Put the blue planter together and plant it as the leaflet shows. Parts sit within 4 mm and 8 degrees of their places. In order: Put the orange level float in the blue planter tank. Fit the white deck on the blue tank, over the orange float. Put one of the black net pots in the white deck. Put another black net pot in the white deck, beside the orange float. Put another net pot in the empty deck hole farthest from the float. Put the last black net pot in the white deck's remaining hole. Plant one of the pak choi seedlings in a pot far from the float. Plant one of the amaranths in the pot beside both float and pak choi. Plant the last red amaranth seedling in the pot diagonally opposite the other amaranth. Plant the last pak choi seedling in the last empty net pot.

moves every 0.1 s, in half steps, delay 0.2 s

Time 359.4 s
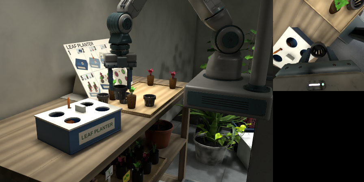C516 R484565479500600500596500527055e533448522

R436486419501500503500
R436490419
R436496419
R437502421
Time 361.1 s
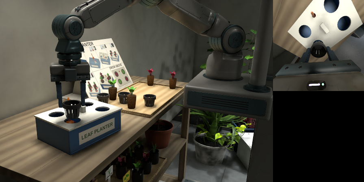C516 R451567439499600500596501527055e513479496

R500536496
R499540497499500497500
R498534499
R499524502500500500500
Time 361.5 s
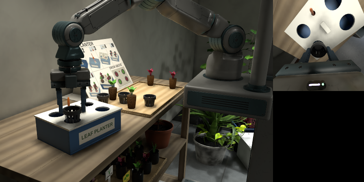C516 R451574438500600500596500527055e511483495

R500514500
R502510501
hold
R499502502500500500514
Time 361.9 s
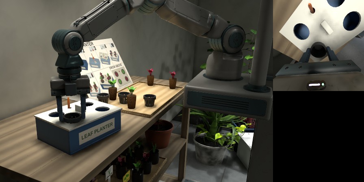C516 R451578438500600500596500527055e510485494

R500500500
hold
hold
hold
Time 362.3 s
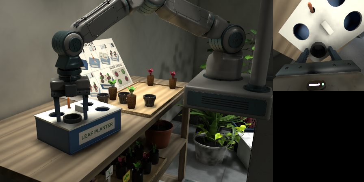C516 R451578438500600500596500527069e510485494

hold
R501486503
R500470509
R503456532
R507448558500502500503
R510456581500504500500
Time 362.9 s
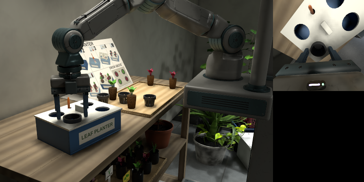C516 R451575439500600500596500527069e511483495

R512472595500504500500
R513484602500504500500
R513490604500504500500
R513498604501504498500
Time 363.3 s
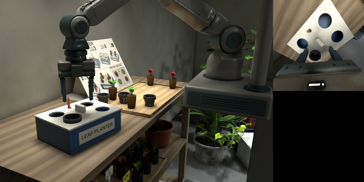C516 R453567455499600500597501525072e515470507

R511504603501504498500
R511506603500504500500
R512508602500504500500
R512512602500504500500
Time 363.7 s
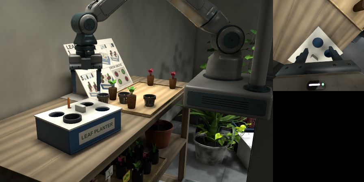C516 R456566478500600500598500522072e519462521

R512516602500504500500
R512518602500504500500
R512520600500504500500
R511526599500504500500
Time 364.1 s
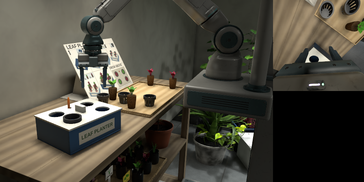C516 R459569500499600500598501519072e523458533

R510532594500504500500
R509538583
R508540565500502500500
R504536541500502500500
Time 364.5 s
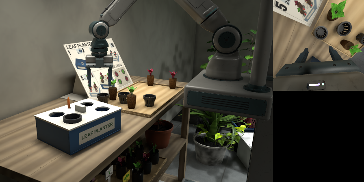C516 R461574522499600499599501516072e525458544

R502530521
R499520508
R499510502
R500504500
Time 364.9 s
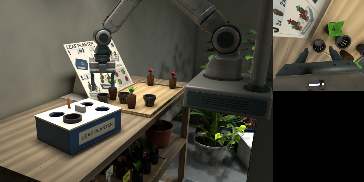C516 R462582532499600499599501515072e523462549

hold
hold
hold
R500508500
